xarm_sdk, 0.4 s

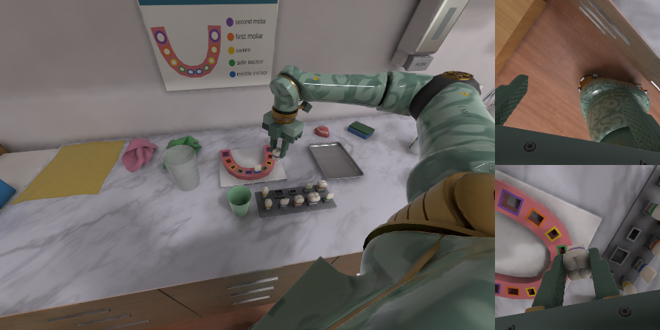R 451 -404 121, 1 0 -100, -99 -14 -1, 28. L 406 336 56, 0 0 -100, 0 -100 0, 110. Base. Head -38 45. Camera 158 -50 508, 56 -43 -71, -61 -79 0
right.set_servo_cartesian([450.8, -404.1, 121.1, -179.7, 0.1, -82.0])
right.set_gripper_position(213)
left.set_servo_cartesian([406.2, 335.8, 56.0, 180.0, 0.0, 0.1])
left.set_gripper_position(850)
base.move(0.0, 0.0, 0.0)
head.move(-37.9, 45.1)

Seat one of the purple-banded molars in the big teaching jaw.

right.set_servo_cartesian([483.2, -425.8, 121.4, -179.5, -0.2, -65.4])
right.set_gripper_position(152)
head.move(-37.8, 45.1)
